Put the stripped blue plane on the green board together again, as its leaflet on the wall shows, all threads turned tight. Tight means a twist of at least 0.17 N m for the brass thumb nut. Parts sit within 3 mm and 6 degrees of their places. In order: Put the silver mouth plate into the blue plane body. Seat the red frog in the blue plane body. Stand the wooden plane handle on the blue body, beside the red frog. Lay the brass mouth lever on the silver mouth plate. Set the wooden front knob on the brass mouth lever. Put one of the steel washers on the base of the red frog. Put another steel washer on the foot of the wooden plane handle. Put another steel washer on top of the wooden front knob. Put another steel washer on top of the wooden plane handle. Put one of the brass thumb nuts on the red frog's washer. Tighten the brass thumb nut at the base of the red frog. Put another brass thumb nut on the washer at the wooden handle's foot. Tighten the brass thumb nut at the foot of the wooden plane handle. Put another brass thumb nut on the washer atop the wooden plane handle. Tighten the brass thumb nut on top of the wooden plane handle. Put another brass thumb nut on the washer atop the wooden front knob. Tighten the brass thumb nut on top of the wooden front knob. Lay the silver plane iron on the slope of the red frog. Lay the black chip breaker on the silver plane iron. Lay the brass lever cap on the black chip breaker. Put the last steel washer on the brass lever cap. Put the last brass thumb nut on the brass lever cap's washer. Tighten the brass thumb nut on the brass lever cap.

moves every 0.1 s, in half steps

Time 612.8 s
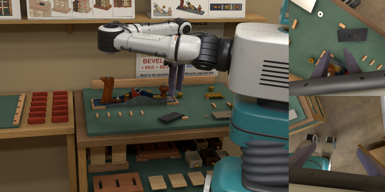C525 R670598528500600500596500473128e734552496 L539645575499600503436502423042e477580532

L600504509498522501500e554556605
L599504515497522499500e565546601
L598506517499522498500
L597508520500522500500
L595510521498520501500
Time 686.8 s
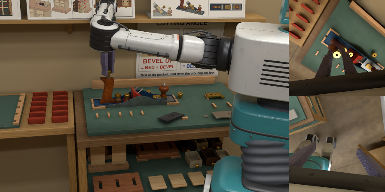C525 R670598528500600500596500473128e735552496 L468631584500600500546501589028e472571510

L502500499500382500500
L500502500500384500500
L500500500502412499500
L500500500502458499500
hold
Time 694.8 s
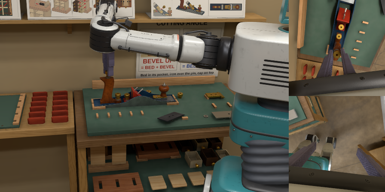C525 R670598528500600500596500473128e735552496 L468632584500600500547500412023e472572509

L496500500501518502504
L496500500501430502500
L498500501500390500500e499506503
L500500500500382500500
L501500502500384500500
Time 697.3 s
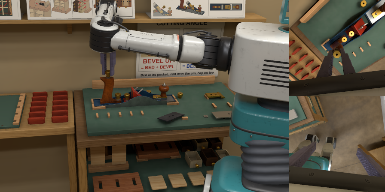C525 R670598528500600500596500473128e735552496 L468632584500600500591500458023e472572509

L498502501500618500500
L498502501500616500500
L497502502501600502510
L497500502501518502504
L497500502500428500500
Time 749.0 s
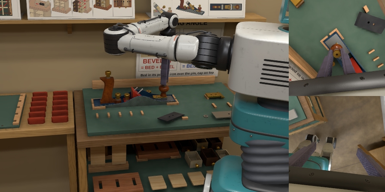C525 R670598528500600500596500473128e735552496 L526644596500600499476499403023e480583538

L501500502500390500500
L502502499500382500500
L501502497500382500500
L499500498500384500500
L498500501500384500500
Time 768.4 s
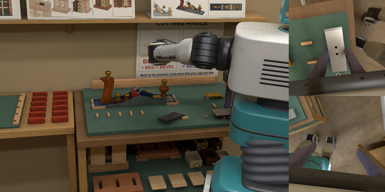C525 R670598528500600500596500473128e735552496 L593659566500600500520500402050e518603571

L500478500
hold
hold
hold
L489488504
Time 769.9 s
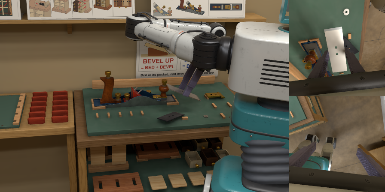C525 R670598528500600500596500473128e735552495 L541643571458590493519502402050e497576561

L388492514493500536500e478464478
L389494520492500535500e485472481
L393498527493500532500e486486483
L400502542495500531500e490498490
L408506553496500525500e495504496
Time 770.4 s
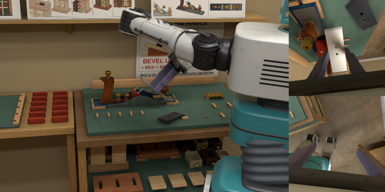C525 R670598528500600500596500473128e735552495 L512643579434574487519500402050e492571556

L430506559497500515500e500500500
L452508558
L471506549
L483504535
L493502520
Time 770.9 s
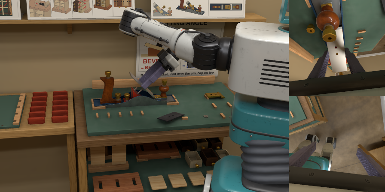C525 R670598528500600500596500473128e735552495 L502645591431571486519500402050e492571557

hold
hold
hold
L498500501
L496504498498500501500
L495506496
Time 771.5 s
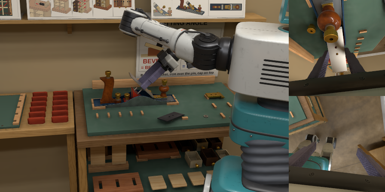C525 R670598528500600500596500473128e735552495 L501646591431571486519499402050e493572557

L495504499
L495504499
L495504499
L495504499
L495504499
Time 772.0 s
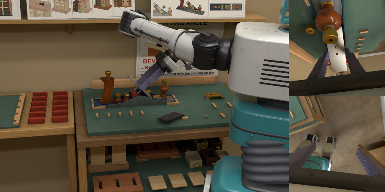C525 R670598528500600500596500473128e735552495 L500647591431571486519499402050e492572556

L496502498
hold
hold
hold
L490510499
L479520496
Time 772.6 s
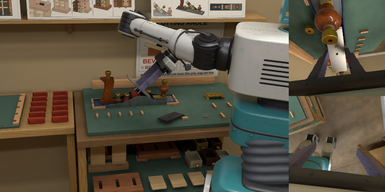C525 R670598528500600500596500473128e735552495 L499648591431571486519499402050e491573556

L481518495
L489510497
L495506499
L496504500
L497502499
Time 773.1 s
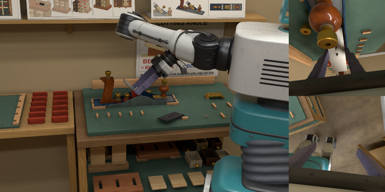C525 R670598528500600500596500473128e735552495 L496651590431571486519499402050e490574554

hold
hold
L500500500
hold
hold
hold
L500498500
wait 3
L500500500500500500510
L500500500500500500506
hold
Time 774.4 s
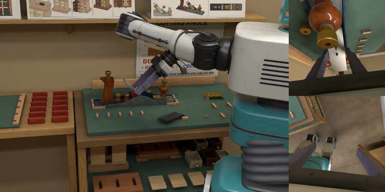C525 R670598528500600500596500473128e735552495 L496651590431571486519499402060e490574554

hold
L503498501
L514486504
L527476503501498497500
L538474490508488486500
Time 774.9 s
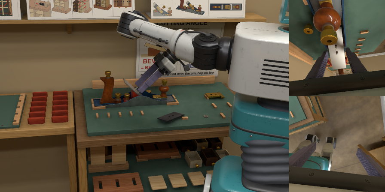C525 R670598528500600500596500473128e735552495 L500648590432572486520500402056e491573555

L546478476515480475512
L547486461516476472500
L546494452515474470500
L547500445512474470500
L548504440511472471500
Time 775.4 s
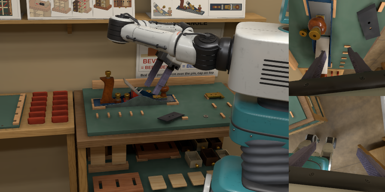C525 R670598528500600500596500473128e735552495 L513645578458590485544506410068e483574544

L549508441511470471500
L550512443508470470500
L550518443505472469500
L548520447504472470500
L543522454501474474500
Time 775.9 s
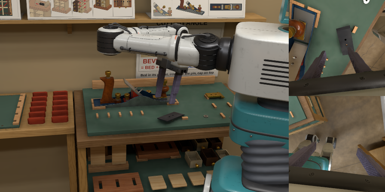C525 R670598528500600500596500473128e735552495 L527650562489598485567496426068e475580528

L536522466501478478500
L527520475500484484500
L518516483500490488500
L508508491499496494500
hold
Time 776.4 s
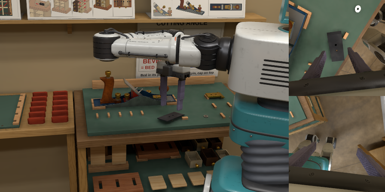C525 R670598528500600500596500473128e735552495 L532653557502599485574488433068e473582520

hold
hold
L500502500500500500492
L500512500502500499500e502508496
L500524500502502499500
L501532497
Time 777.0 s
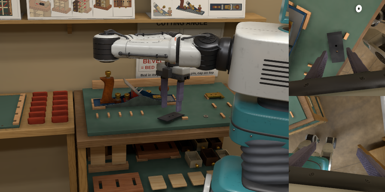C525 R670598528500600500596500473128e735552495 L532656557502599485573488433060e473583519

L500534496
L501528497502500499500
L501522497
L501514497
L502508499
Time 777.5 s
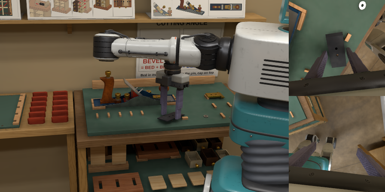C525 R670598528500600500596500473128e735552495 L532663556502599486573489433060e473583519

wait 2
L500500500500500500460
L500500500500500500460
L500500500500500500460
hold
L500500500500500500460
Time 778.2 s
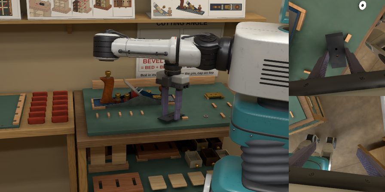C525 R670598528500600500596500473128e735552495 L532664556502599486573489433050e473583520

L500500500500500500490
L500498500500500500490
L499490498500500500490
L499478498
L500470500
L501468502
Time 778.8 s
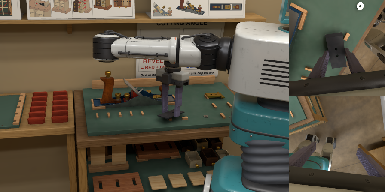C525 R670598528500600500596500473128e735552495 L532660556502599486573489433050e473583518

L501480502
hold
L500498500
hold
L498496501501502502500
L495482503500506507500
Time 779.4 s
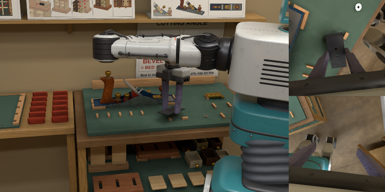C525 R670598528500600500596500473128e735552495 L532657556502599486573489432050e473583518

L489466509499512514500
L475458524497520523500
L460454539496528530500
L453462550494532534500
L447474556492532535500
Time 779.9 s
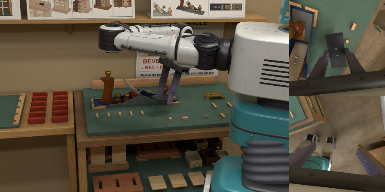C525 R670598528500600500596500473128e735552495 L524646564476596485558502418050e477578533

L446486562490530534500
L445494564489530532500e535478561
L444502567487530533500e537480560
L446504566487528533500e540486558
L456508560487524529500
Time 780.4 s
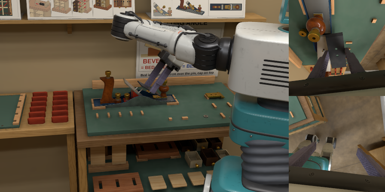C525 R670598528500600500596500473128e734552495 L509645582444581485531504405050e487573550

L466506552489520525500
L475504537490516519500
L486500524493510511500
L494498513
hold
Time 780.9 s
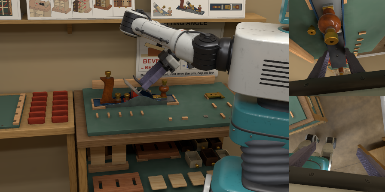C525 R670598528500600500596500473128e734552495 L503646591431571486520499402050e493572558

L500500500501500502500
hold
hold
L500500500
L497502499
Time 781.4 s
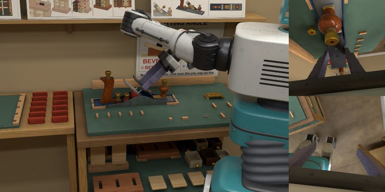C525 R670598528500600500596500473128e734552495 L503646591431571486520500402050e494572558

L495504499
L494504497
L496504498
L497504499
L496504500
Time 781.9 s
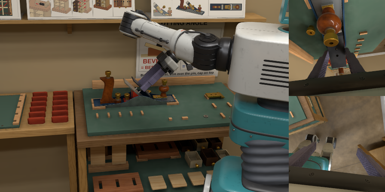C525 R670598528500600500596500473128e734552495 L501647591431571486520500402050e493573557

L495504499
L494504497
hold
hold
hold
L493508500
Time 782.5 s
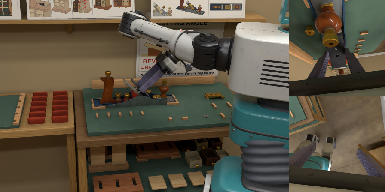C525 R670598528500600500596500473128e734552495 L500648591431571486520500402050e492573557

L485516497
L485514497
L490510499500502500500
L495506499
L495504499
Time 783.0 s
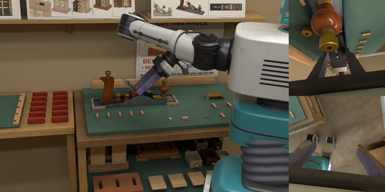C525 R670598528500600500596500473128e734552495 L497652590430571486519500402050e491575555

hold
hold
hold
L500500500
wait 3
L498500501500500500510
L498500501500500500506
hold
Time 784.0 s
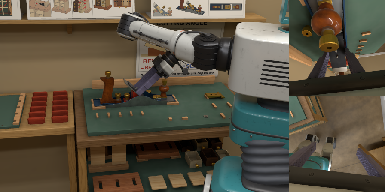C525 R670598528500600500596500473128e734552495 L497652590431571486519499402051e491575555

hold
L507496500
L523480503501500497500
L543464507501500490496
L570454513504500479500
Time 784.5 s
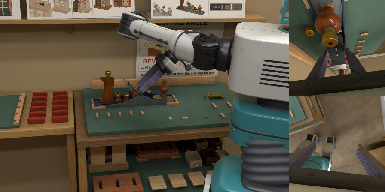C525 R670598528500600500596500473128e734552495 L502647591433573487519500402052e492573556

L591454517505500469500
L603466522507498464500
L606482524507498464500e523480519
L610494526507500468500
L612502525506500471500
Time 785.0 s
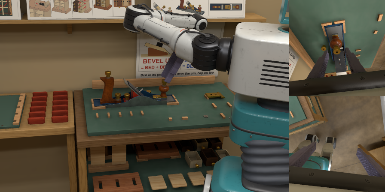C525 R670598528500600500596500473128e734552495 L530640597458591492519500402052e497568560

L612510525505498472500
L610518526505498472500
L608524527506500474500e540500530
L608528527504500475500
L606530527505500476500
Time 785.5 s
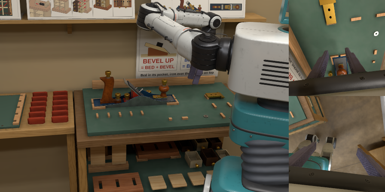C525 R670598528500600500596500473128e734552495 L561645604482598496520499402052e509569570

L597534525506500478500
L585534523505500481500
L568532518504500484500
L549524513504500486500
L533518509502500492500
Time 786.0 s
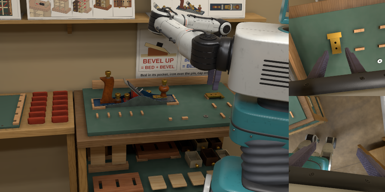C525 R670598528500600500596500473128e734552495 L582653610498600499520499402052e518574575

hold
hold
hold
L500510500502500499492
L501520502
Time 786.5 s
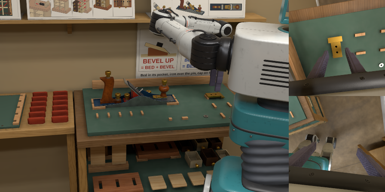C525 R670598528500600500596500473128e734552495 L584655610500600500520500402052e519575576

L499530503e500506500
L498534501
L500528500
L502522499
L502514499
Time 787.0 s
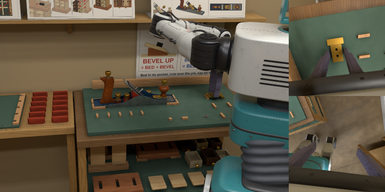C525 R670598528500600500596500473128e734552495 L584662611500600500520500402044e520578576

L500510500
hold
hold
L500500500499500498460
L500500500499498498460
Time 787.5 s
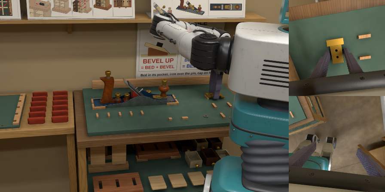C525 R670598528500600500596500473128e734552495 L584664610500600500520500402044e520579576

L500500500500498500460
hold
hold
L500498500500502500490
L500498500500500500490
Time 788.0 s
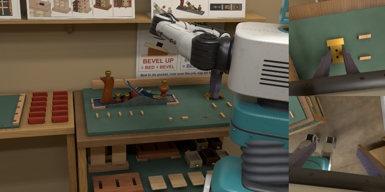C525 R670598528500600500596500473128e734552495 L584664610500600500520499402034e520579576

L500488500500500500490
L500478500
L500470500
L500468500
L500478500
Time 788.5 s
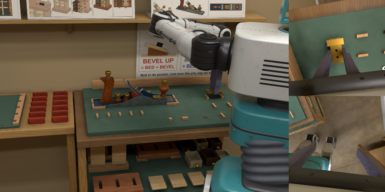C525 R670598528500600500596500473128e734552495 L584658610500600500520500402034e519576576

hold
hold
L495494491
L485488478502500503500
L462484455502500515500e483478491
